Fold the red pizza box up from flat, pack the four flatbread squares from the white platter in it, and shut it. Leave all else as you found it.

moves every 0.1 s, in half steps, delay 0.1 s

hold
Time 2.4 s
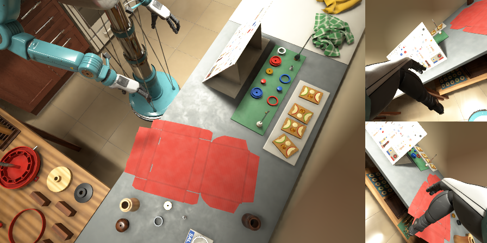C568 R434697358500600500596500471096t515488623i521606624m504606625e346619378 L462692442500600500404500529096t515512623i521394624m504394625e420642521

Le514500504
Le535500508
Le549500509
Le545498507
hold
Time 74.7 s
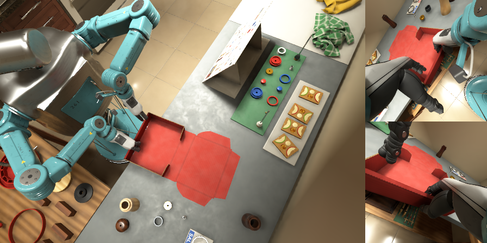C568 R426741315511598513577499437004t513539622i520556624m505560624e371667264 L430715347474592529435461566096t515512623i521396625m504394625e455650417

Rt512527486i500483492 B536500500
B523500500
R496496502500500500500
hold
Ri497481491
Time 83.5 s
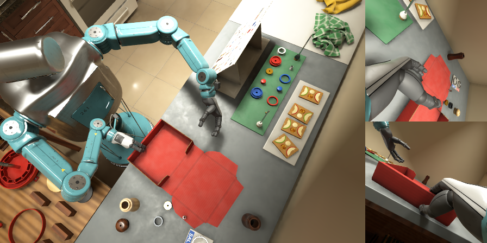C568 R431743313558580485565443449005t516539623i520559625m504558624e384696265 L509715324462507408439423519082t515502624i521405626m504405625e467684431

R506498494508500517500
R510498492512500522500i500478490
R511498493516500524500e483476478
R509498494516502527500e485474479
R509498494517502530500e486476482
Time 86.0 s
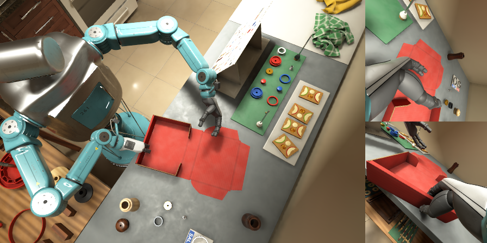C568 R434742313518598512592487462003t514537624i524554624m504557624e371685251 L509715324462507408439423519082t515502624i521405626m504405625e467684431

R493502503495512482500t503527488i496483492
R493502503495512482500
R493502503493510484500t505526488i493486493
R493502500493510484500
R493502500492512483500t507526489i492486493m500489495
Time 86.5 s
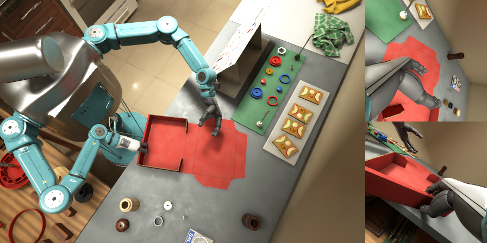C568 R432742313534594504584472454003t511538623i526553624m504560625e373691254 L509715324462507408439423519082t515502624i521405626m504405625e467684431

R494502501492512483500e521520520
R494504501491512485500
R494504501491512485500t510525489i498483491m501487493
R494504501491512485500
R496504502491512485500
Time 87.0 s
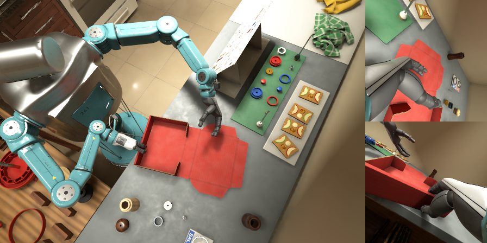C568 R431742313547588493574457448004t511539623i526554624m504561626e378697259 L509715324462507408439423519082t515502624i521405626m504405625e467684431

R499504502495508490500t510525489i494483491
R500502500
hold
Rt511525489i495482491
hold
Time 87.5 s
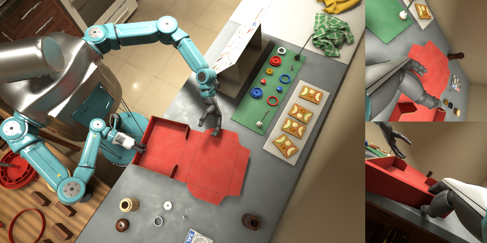C568 R431742313550586490570453446004t512539623i525555624m504560626e379699261 L509715324462507408439423519082t515502624i521405626m504405625e467684431

R500502500496500495500t512527487i495479490m501486493
R499500502492500490500t511528486i492479488m501486492
R499498502493500489500
R499498502t512528486i497478489
hold
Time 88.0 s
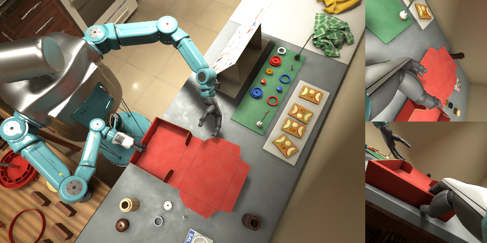C568 R431742313555582487567447448004t515539623i521557625m505558624e380700262 L509715324462507408439423519082t515502624i521405626m504405625e467684431

R500500500498500499500m499490495
hold
hold
Rt503528487m500497499
hold
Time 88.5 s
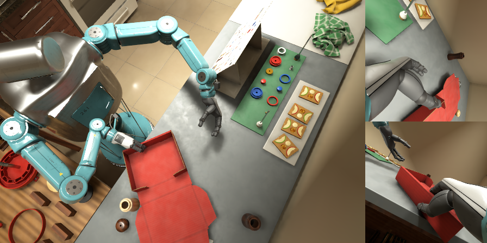C568 R431742313555582486567446448001t523539623i519559626m504551621e380700262 L509715324462507408439423519082t515502624i521405626m504405625e467684431

Rt499527487m501499500
hold
L500496500t500497500m500503500
Rt498527487i500474487m500499499 L500470500501502498500t500491500i500506499m500508500
L500440500502504494500t500487500i500511499m500512500
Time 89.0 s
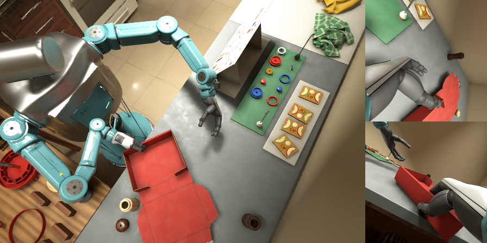C568 R431742313555582486567447448002t522539623i520559626m505552622e380700262 L509713324462507408439423520077t515499624i521406626m504408625e467683431

L493446489505512484500t500488500i500511500m500512500
Rt497527487i498473486 L483474475509518475500t500488500i500512500m500512500
L480496468510522469500t500499500i500502500m500501500
Ri497474487m500492497 L481504469510522469500t501491500i500508500m500502500
L484504473509522470500t500499500i500503500m500503500e504486472
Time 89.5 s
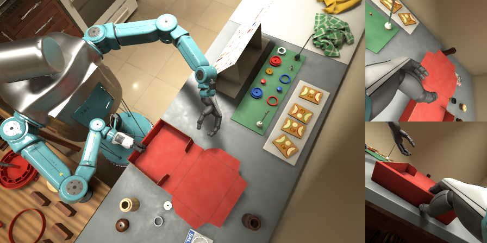C568 R431742313555582486567447448004t516540623i522558625m504559625e380700262 L505707319451523416427437525052t515486624i521419625m504420625e468679426

Rt503526488m500489495 L483502475511522471500t500497500i500505500
L481502474511522471500t499498500i500503500m500505500
L481502474509522470500t500490499i500507500m500502500
L481502474509520470500t500499500i500501500
L481502474511520471500t500495500i500504500m500502500
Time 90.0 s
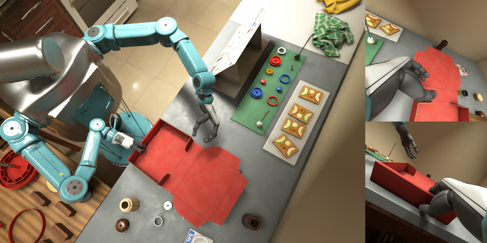C568 R431742313555582486567446449004t516539623i522557625m503558625e380700262 L500708313445544429418455536036t515478624i521427625m504425625e469675419

L481502474511522471500t500503500i500498500m500501500
L482502472509522470500t500502500
L480502471509522470500m500499500
L479502473511520471500
L479502473511520471500
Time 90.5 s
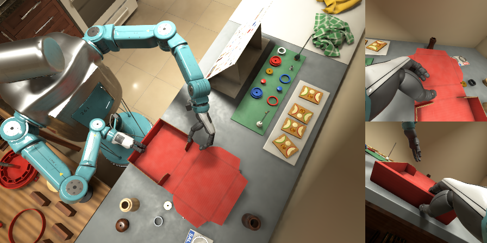C568 R431742313555582486567446448004t516539623i522557625m503558625e380700262 L495709306447565445417473548040t515480624i521426625m504426625e469672411

L479502473509522470500
L478502474509522470500
L478504474509522470500
L478504472509522470500e491480469
L479502473511522471500
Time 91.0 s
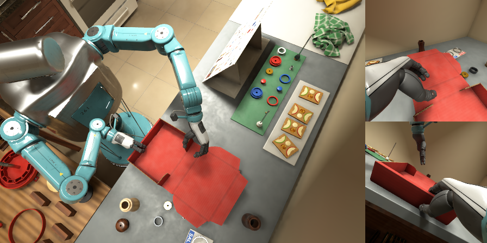C568 R431742313555582486567446449004t516539623i522557625m503558625e380700262 L489711300458582461423490563040t515480624i521426625m504425625e467669403

L478502474511520471500
L478506474509520470500
L478502472509522470500
L477502473511522471500
L477504473511522471500
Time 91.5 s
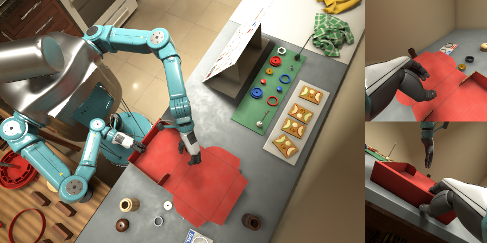C568 R431742313555582486567447448004t516539623i522557625m503558625e380700262 L484712293476594477436502577040t515480624i521426625m504425625e464665394

L478504474509522470500
L477504473509520470500
L477506473509520470500
L473506471510522469500
L473508471510522469500e479482466
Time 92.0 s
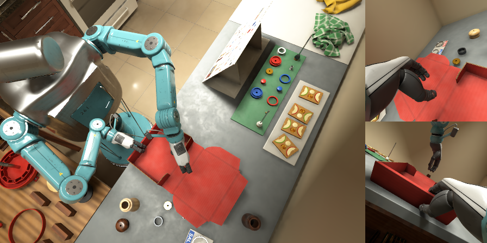C568 R431742313555582486567446448004t516539623i522557625m503558625e380700262 L479714286499599488454510588040t515480624i521426625m504425625e461662386

L483526478508518476500
L494546487506512487500
L502540494503504495500
hold
hold
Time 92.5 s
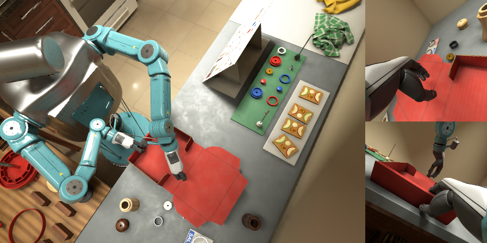C568 R431742313555582486567447448004t516539623i522557625m503558625e380700262 L478721283510599492464511593040t515480624i521426625m504425625e458663381

Rm502489494
hold
L502486501499498502500t500505500i500495500m500495500
R500500500498498499500t502526488m500490495 L502458504496496507500t500511500i500489500m500489500
R500500500498496499500 L508446510493490515500t500516500i500485500m500485500
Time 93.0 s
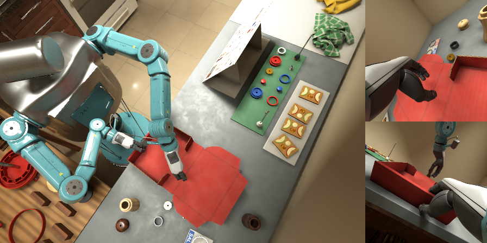C568 R431742313555582486567446449004t516539623i522557625m505558624e380700262 L477717283508599491462511592049t515485624i521421625m504421625e459662382

L518466523492482524500t500517500i500484500m500484500
R500500500499496497500 L526492530491478530500
L526502533490478531500e518506535
R498498499498496499500 L523500531490478531500e517510537
Re502490497 L522496528488476530500e515512536
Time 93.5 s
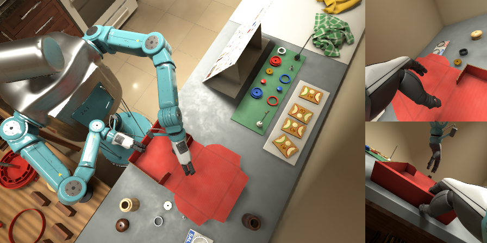C568 R431742313556582488568446451004t516539623i522557625m504558624e379699261 L482713290486597482444507582081t515501624i521405625m504405625e463663391

R500500500499496497500 L522500528490476531500e514512535
L522500528490478531500
R500500500500496500500 L521500530490478531500
R500498500500496500500 L521500530488478530500
L521500530488478530500
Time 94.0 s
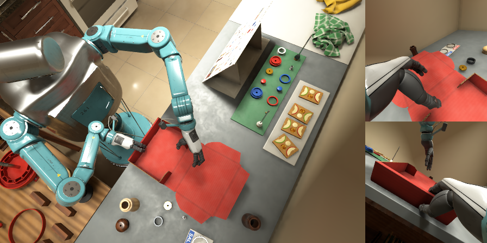C568 R431742313557582490570445454004t516539623i522557625m504558624e378697260 L487712297465588467427496569082t515502624i521405625m504405625e466667400

R500500500499498497500 L521502530491476530500
R500500500498496499500 L522500528491476530500
R498500499498498499500 L520500529490478531500
L521500530488478530500
L521500530488478530500
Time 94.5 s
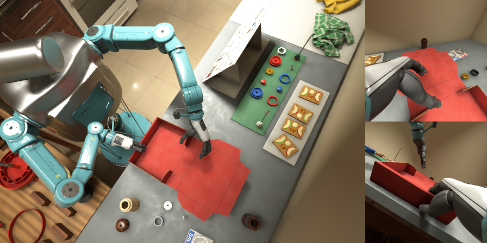C568 R431742313558581490570445455004t516539623i522557625m504558624e378697259 L492712304451572450418480553082t515502624i521405625m504405625e468671409

L520502529490478531500
R500502500 L520502529490478531500
L519502531490476531500
L519500531488476530500
R500502500 L517502530488478530500e499508535
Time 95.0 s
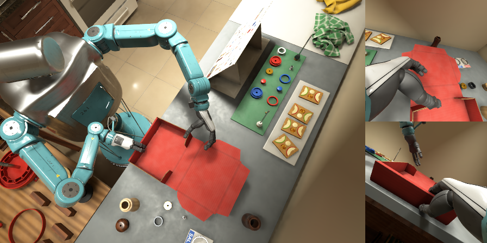C568 R431743313558581490570445455004t516539623i522557625m504558624e378697259 L497711311446551433416461538082t515502624i521405625m504405625e469676418

L518502528490478531500
R500502500 L518502528491478530500
L518502528491478530500
L517502530490478531500
L517500530488478530500
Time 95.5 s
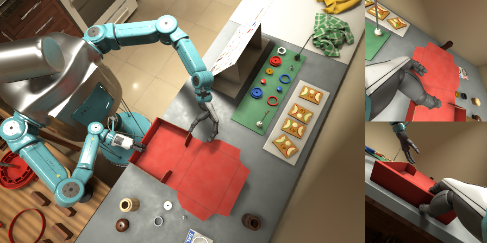C568 R431743313558581490570445455004t516539623i522557625m504558624e378697259 L502710319451526417425439525082t515502624i521405625m504405625e468678426

L517500530488476530500
L519496531490476531500
L518504528491480530500
L512530519491484522500
L507540511493488515500
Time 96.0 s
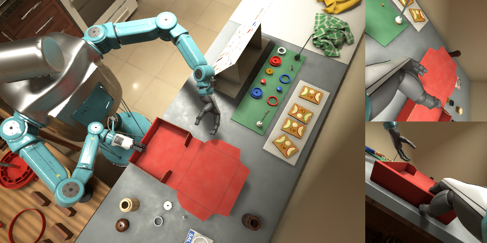C568 R431743313558581490570445455004t516539623i522557625m504558624e378697259 L507712325462509408437425519082t515502624i521405625m504405625e467682434

L501526506
hold
hold
hold
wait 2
L501500498
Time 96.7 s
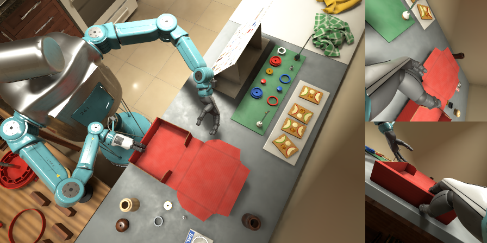C568 R431743313558581490570445455004t516539623i522557625m504558624e378697259 L507715326464507407438424519082t515502624i521405625m504405625e467684434

hold
Ri498474486
hold
hold
Rt503524489i499475487 L499526497498496503500
Rt503522491i499477489 L498552496496492507500
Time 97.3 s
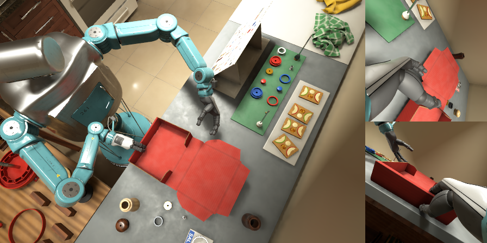C568 R431743313558581490570445455004t516539623i520557625m504558624e378697259 L507717325465506407438423518082t515502624i521405625m504405625e467685434

Rt503521491m501491495 L496568502495490508500
Rt502520492 L496564502494490506500
L500542481
Rt501520492m500492496 L504516455499498502500e506504457
L503500443
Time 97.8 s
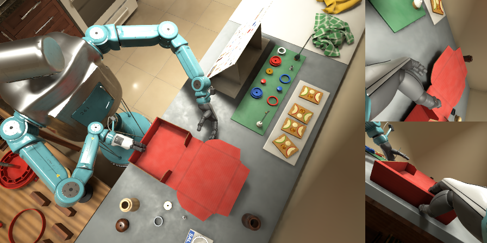C568 R431743313558581490570445455004t516538624i523557625m505557624e378697259 L507729321470501404441421518082t515502624i521405625m504405625e466693430

R502502501501500503500 L497498444
R506500499506498513500t501520492i497478489 L493500448
R508500495510496525500m500493496 L490500451
R510500492513494532500i498479490e484460476 L493500470
R509500494515494533500e486458477 L497500489
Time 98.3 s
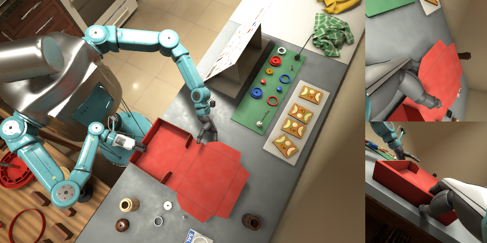C568 R432742313545589497579459454004t516538624i519557625m505557623e376692256 L505729309470501404441421517082t515502624i521405625m504405625e467692419

R509502494516496534500t503520492i501481491e485462479
R510502492516496534500i503484493m500495498
R510502492515496536500
R511502493515496536500 Li501500500
R511506493514496535500t504523491
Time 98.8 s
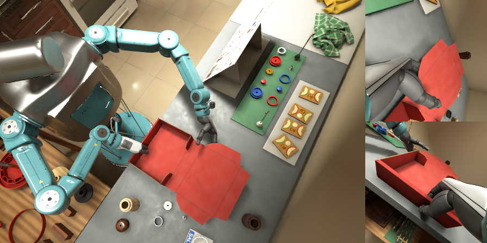C568 R433742312515598512588492454004t514536624i517554623m505555622e373683252 L505729309471501404441421517082t515502624i521405625m504405625e467692419

R511508493514496535500e503474499
R511510493514496535500m499498499
R511512493514496535500
R511514493513496536500 Li500501500
R511516493512496534500
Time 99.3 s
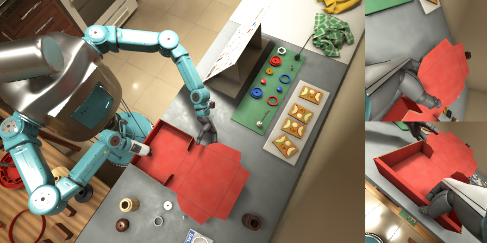C568 R435743311485596523587524458004t514534625i518553623m504554622e374678253 L505729309471501404441421517083t515502624i521403625m504405625e467692419

R507514497508496524500
Ri502488495m500499500 Li500502501
hold
Li500503501
hold
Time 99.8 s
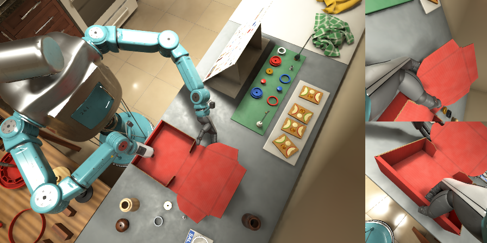C568 R435743310478594526586532460005t515534625i519553623m504554622e376678254 L505729309471501404441421517083t515502624i521403625m504405625e467692419

R497512501 L497498493501504498500
L492498483499510497500i501503500
Ri501487495m500500501 L493490481498512496500
L496476491498512492500
L501460498496512488500i500503501
